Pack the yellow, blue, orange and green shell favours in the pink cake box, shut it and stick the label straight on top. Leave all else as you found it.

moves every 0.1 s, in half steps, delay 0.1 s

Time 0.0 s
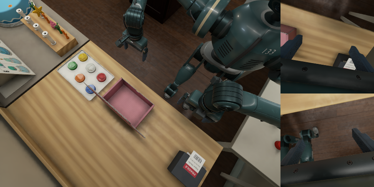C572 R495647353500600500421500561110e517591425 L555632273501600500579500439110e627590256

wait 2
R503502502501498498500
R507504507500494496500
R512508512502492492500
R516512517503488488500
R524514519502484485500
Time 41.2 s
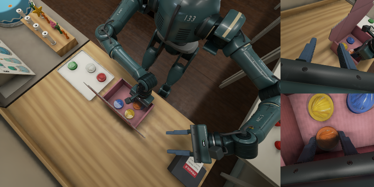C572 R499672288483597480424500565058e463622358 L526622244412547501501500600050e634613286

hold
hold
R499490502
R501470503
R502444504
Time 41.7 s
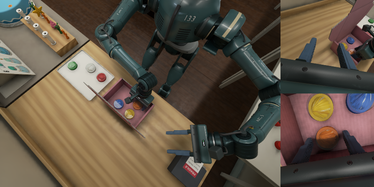C572 R499670288483597480424500565070e462622358 L526622244412547501501500600050e634613286

R502418501
R493404503
R479402511e489456507
R455426528500502500500e466468526
R430464549500504500500e438468551
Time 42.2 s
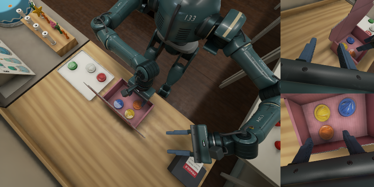C572 R495647291483596480424500565070e459610360 L526622244412547501501500600050e634613286

R416494561
R411504565503504499500
R413508566503504499500
R411508565500504500500
R411508565
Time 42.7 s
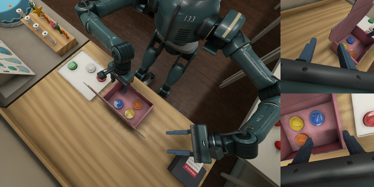C572 R471647308482597481427500568070e440610379 L526622244412547501501500600050e633614286

R411508565500504500500
R411510565502504501500
R411512565502504501500
R412514563
R414516565500502500500
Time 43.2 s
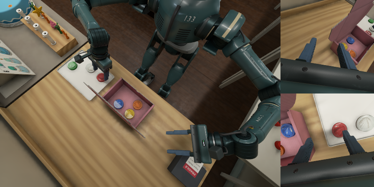C572 R448650325482597481428500570070e430613403 L526622244412547501501500600050e633614286

R412516563
R412518563502504501500
R412520563
R412520563500504500500
R415518563
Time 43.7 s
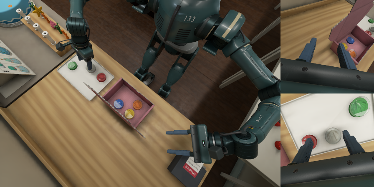C572 R424655343481597482430500572070e427615426 L526622244412547501501500600050e633614286

R419518560500502500500
R429514551
R447512538
R468506522
R487502511
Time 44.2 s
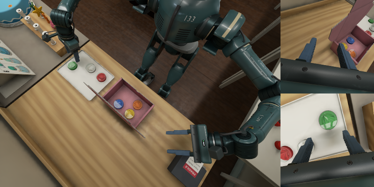C572 R407658355481597482431500572070e429616438 L526622244412547501501500600050e633614286

R499500502500502500500
hold
hold
R492510490
R481520481
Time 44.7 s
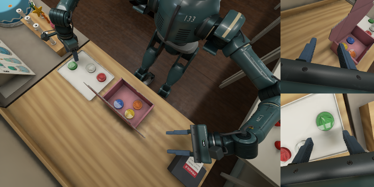C572 R407658355481597482432500573070e429616438 L526622244412547501501500600050e633614286

R473530474
R472534473
R479536480
R487538490
R493534493
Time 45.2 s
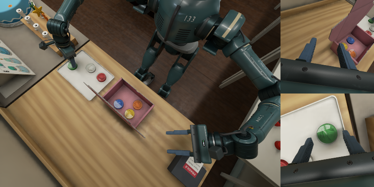C572 R401668349481597482432500573070e428619431 L526622244412547501501500600050e633614286

R496528495
R498516499
hold
hold
hold
R500500500500500500494
